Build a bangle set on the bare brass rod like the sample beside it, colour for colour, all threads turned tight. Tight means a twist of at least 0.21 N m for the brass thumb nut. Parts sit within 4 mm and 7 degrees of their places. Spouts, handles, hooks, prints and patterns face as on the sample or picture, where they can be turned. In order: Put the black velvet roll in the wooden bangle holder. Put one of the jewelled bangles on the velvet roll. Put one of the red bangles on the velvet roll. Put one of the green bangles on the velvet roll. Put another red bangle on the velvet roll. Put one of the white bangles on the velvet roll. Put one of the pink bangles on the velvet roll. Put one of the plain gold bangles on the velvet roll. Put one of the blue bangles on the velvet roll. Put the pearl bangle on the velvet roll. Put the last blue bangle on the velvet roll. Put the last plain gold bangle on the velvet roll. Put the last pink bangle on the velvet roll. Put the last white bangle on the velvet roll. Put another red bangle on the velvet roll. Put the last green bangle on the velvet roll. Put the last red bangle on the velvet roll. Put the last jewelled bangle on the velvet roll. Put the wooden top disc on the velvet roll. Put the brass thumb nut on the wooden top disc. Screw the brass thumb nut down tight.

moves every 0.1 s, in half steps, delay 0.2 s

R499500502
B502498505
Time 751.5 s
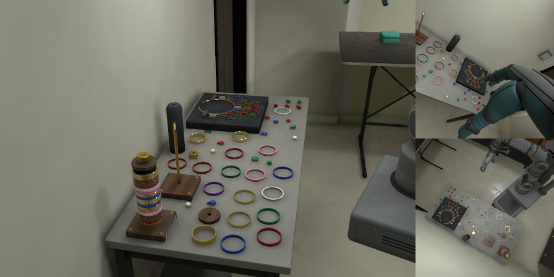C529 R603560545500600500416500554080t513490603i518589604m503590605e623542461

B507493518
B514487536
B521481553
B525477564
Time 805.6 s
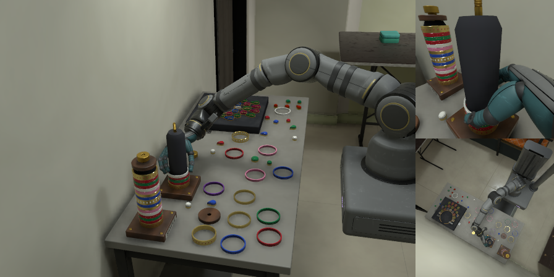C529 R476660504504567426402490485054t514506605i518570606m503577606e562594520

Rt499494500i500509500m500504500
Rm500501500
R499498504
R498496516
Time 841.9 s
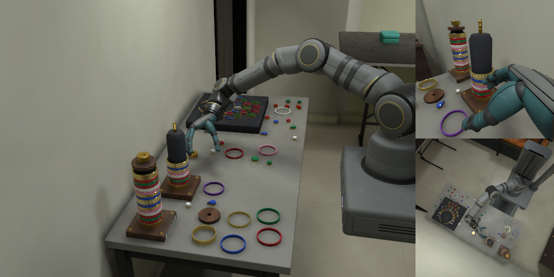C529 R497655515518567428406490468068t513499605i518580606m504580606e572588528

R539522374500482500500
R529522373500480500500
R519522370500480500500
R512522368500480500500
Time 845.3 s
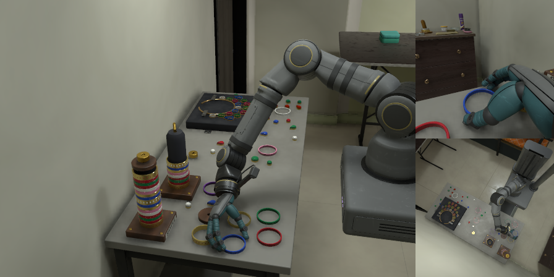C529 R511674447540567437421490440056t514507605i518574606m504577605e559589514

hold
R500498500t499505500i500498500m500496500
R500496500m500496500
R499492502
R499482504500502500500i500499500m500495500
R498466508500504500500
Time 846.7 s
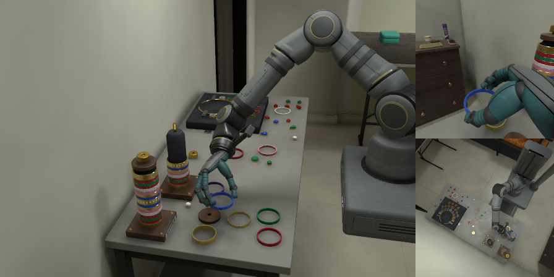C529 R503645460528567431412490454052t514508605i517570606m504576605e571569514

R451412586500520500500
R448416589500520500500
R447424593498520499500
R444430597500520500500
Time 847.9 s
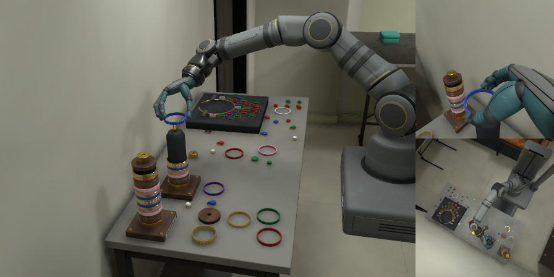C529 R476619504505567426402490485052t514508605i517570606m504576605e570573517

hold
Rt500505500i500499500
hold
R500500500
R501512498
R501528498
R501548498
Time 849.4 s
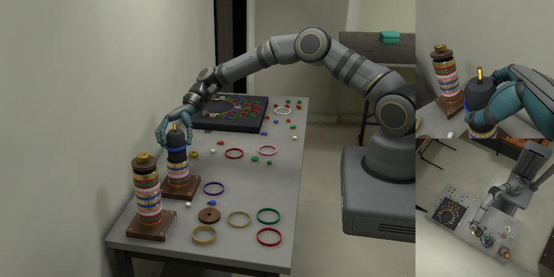C529 R476642505504567426402490485052t514508605i518570606m504576605e566585521

R500522500t501504500m500496500
R500512500t500501500i500499500m500499500
R500508500t500499500i500501500m500501500
Rt499498500i500502500m500501500
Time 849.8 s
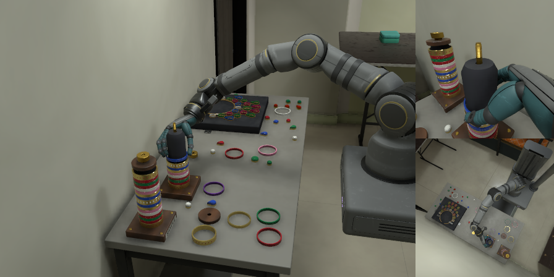C529 R476648505504567426402490485052t514508605i518570606m504576605e566587522

Rt500498500i500503500m500502500
Rt500497500i500503500m500503500
Rt500495500i500507500m500505500
Rt499494500m500503500
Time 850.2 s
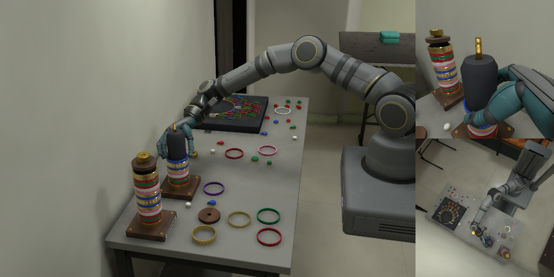C529 R476649505504567426402490485057t514505605i518573606m504578605e565588522

R501498504i500505500m500499500
R500498516500498500500m500498500
R500498537500496500500m500499500
R505500570500492500500
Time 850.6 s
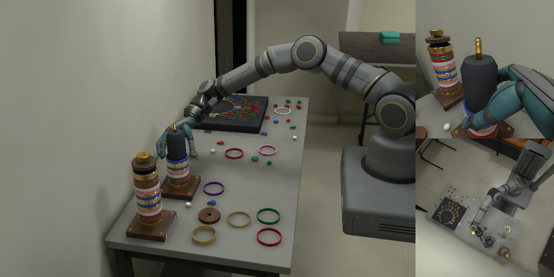C529 R476648506505567426402490485067t513500605i518579606m504580605e565588522

R522504593500490500500
R551514587500488500500
R577522559500486500500
R595530508500486500500
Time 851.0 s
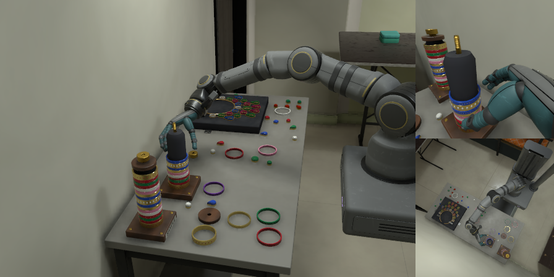C529 R479649519509567426403490480067t513499605i518579606m504580605e564597524

R600532461500484500500
R592534422500484500500
R582532400500484500500
R567532388500484500500
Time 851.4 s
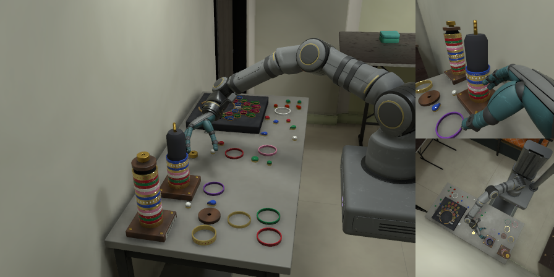C529 R496655517515567427405490471067t513499605i518579606m504580605e573588529

R556532381501484498500
R546532378501484498500
R541532376501484498500
R532530386500486500500
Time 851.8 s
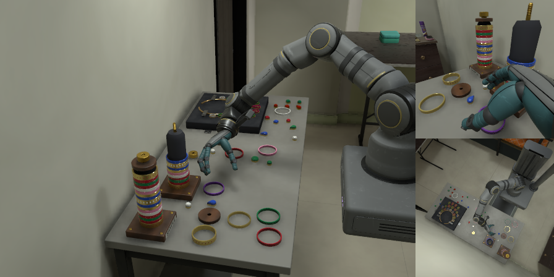C529 R507661496522567429408490463067t513499605i518579606m504580605e576581528

R525528401500488500500e483498485
R518520426500490500500
R511514451
R505506476
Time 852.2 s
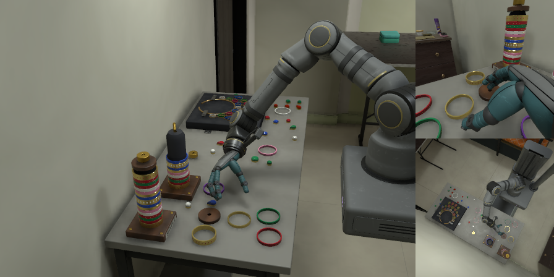C529 R513666478527567431411490455067t513499605i518579606m504580605e574580525

hold
R501500498
hold
hold
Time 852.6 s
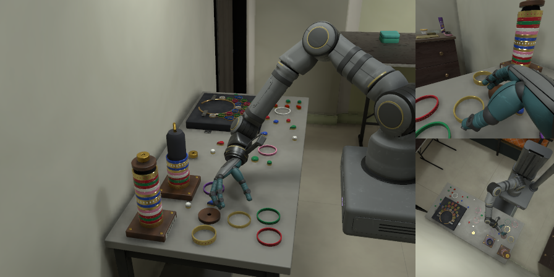C529 R513667475528567431411490454067t513499605i518579606m504580605e573581525

R503508488
R509518475
R514528466
R513534468
R510530478
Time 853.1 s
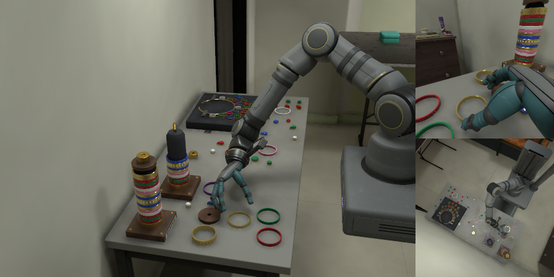C529 R515669472528567431411490454067t513499605i518579606m504580605e572582525

R506524485i500499500m500497500
R502514494t499506500i500494500m500495500
R501508498t499509500i500491500m500495500
Ri500497499m500495500
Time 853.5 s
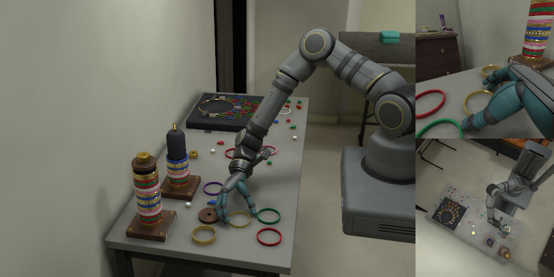C529 R516674469528567431411490454065t513500605i518578606m504578605e571585526

Rt499502499i500498499m500495500
Ri500498500
Rt499501500i500498500m500499500
Rt499505500i500496500m499499500
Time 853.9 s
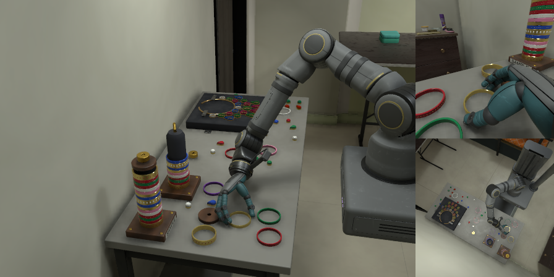C529 R516674469528567431411490454056t514505604i518572605m504575605e571586526

hold
R500500500t499507500i500496500m499497500
Ri500497500m500495500
R500498500i500497500
R499494502
R499482502
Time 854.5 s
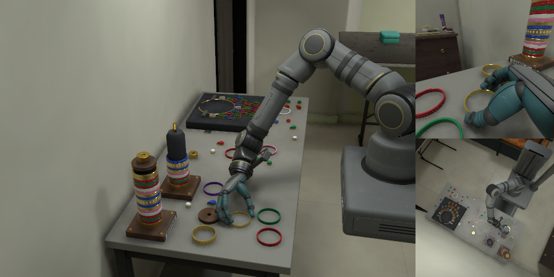C529 R516674469528567431412490454051t514507605i518567605m504575605e571586526

R496464505500504500500t500506500i500499500m500494500
R489434511500508500500
R480404519500512500500
R471386531500512500500
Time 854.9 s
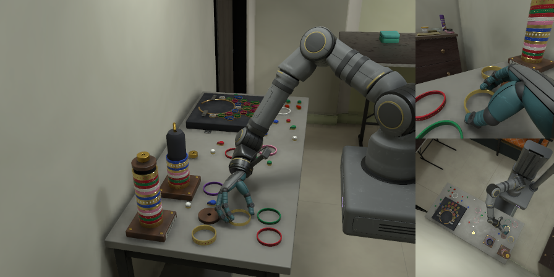C529 R516670469527567431411490456050t514507605i518565605m504575606e573581525

R462380539498514499500
R454382547498514499500
R448386552498516499500
R443392557500516500500
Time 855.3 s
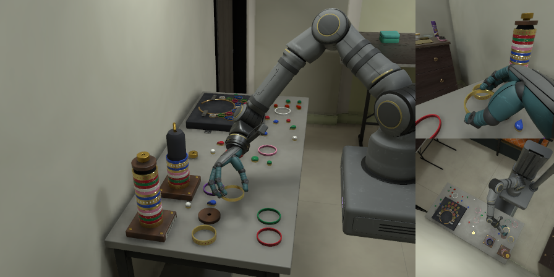C529 R510651474522567429408490463050t514507605i518565605m504575606e579568521

R440398560499516502500
R434404565499514502500
R429410568498514499500
R422420572498514499500
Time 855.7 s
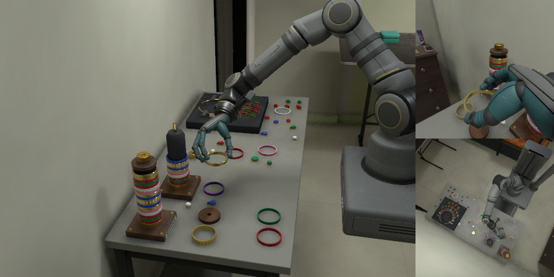C529 R500632484515567427405490472050t514507605i518565605m504575606e582563516

R417434574500516500500
R419460573500514500500
R426486565500512500500
R443506547499510502500
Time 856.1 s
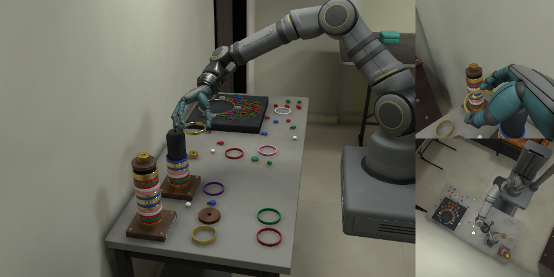C529 R486619497509567426403490480050t514507605i518565605m504575606e576567516

R463514529
R482510514
R492504506500502500500
hold
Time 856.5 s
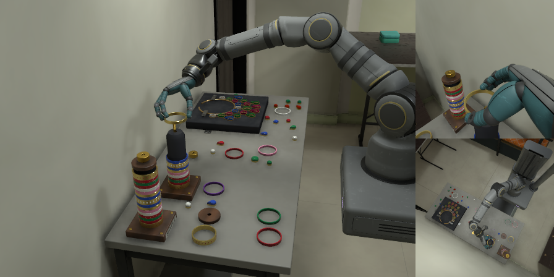C529 R476619504505567426402490485050t514507605i518565605m504575606e570574518

R500500500
hold
R502502501
R502516501
R502534501
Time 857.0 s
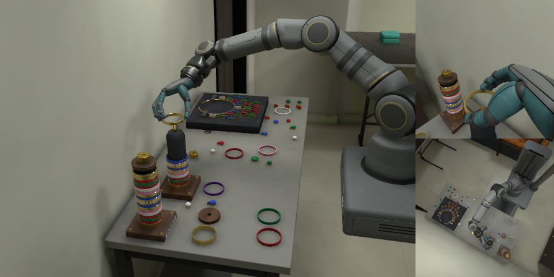C529 R476620505504567426402490486050t514507605i518565605m504575606e570575518

R502558501
R502574501
R499584502
R499584502
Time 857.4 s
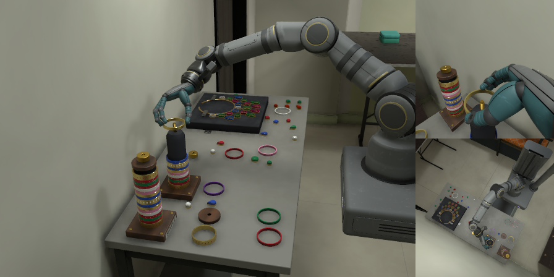C529 R476626505504567426402490485050t514507605i518565605m504575606e569578519

R500576500t501507500m500494499
R502566501t501506500i499496500
R502546501
R501530502t500505500i500497500m500496500
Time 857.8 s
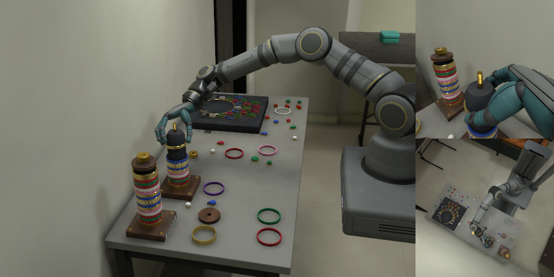C529 R476640505504567425402490485051t514507605i518568605m503574606e567584522

R502518501t500502500i500499500m500499500
R502510501t499500500i500501500m500501500
Rt499498500i500501500m500501500
Rt500498500i500502500m500502500
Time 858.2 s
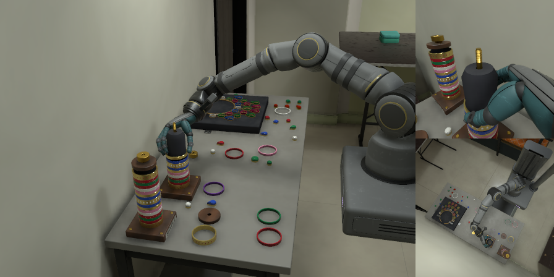C529 R476646505504567426402490486052t515507605i518568606m503575606e566587522

Rt500497500i500502500m500502500
Rt500494500i500508500m500505500
Rt499494500i500510500
Ri500508500m500502500
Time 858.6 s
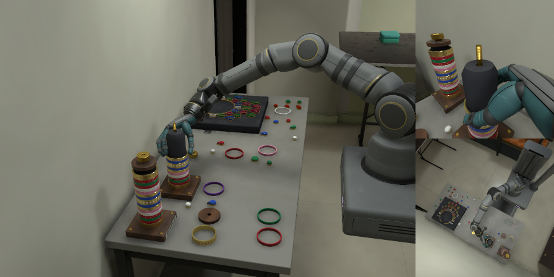C529 R476646505504567426402490486059t514503605i518572606m503578606e566587522

hold
hold
R501500498t499500500
hold
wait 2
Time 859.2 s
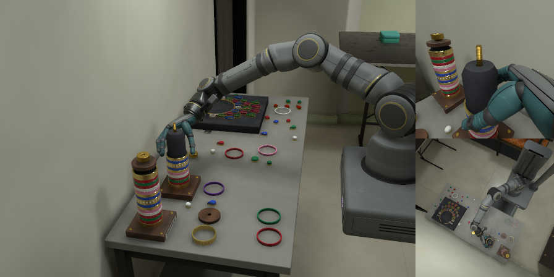C529 R476646505504567426402490485068t513499605i518580606m503580606e566587522

R498498516
R498500537
R507504571500502500500
R523510596500504500500
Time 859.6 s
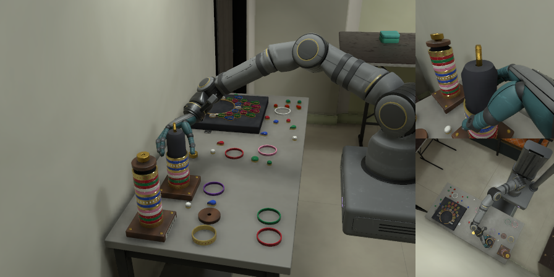C529 R476646507504567426402490486068t513499605i518580606m503580606e566588522

R544518610
R565524609500504500500
R583528598500504500500
R596530589500504500500
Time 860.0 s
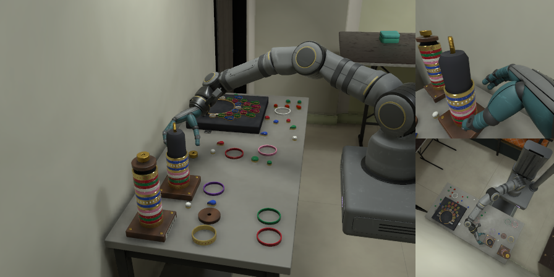C529 R482649524503567426401490488068t513499605i518580606m503580606e568594527

R603530576500504500500
R607532571500504500500
R611532564500504500500
R613532563500504500500
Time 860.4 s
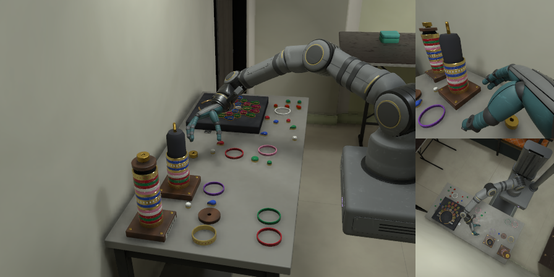C529 R499654539500567425401490490068t513499605i518580606m503580606e578593534

R615532557
R615532555501504498500
R616532553
R617530551501504498500
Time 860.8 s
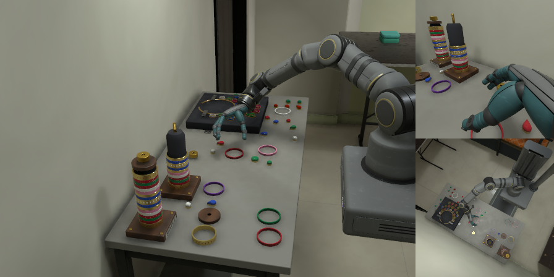C529 R519660550498567425401490493068t513499605i518580606m503580606e589592539

R607526546500502500500
R593522540500502500500
R569516529500502500500
R545512519
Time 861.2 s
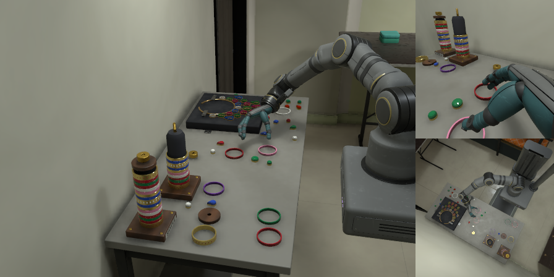C529 R538665558497567426401490495068t513499605i518580606m503580606e598594542

R522506510
hold
hold
hold
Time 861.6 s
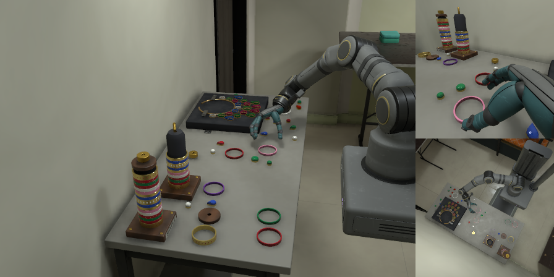C529 R544667561496567426401490496068t513499605i518580606m503580606e601595542

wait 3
R498500499
hold
hold
R498508485
R497518472
R496528463
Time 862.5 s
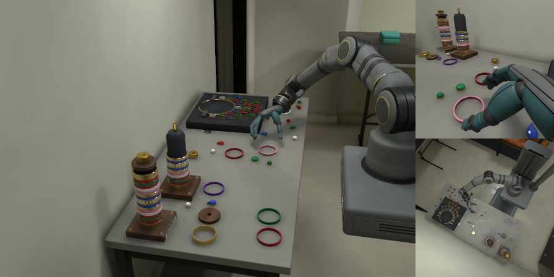C529 R544667561496567426401490496068t513499605i518580606m503580606e601595542

R497534466
R497530474
R499524483t500502500i499498500m500498500
R500514492t500508500i499493500m500492500
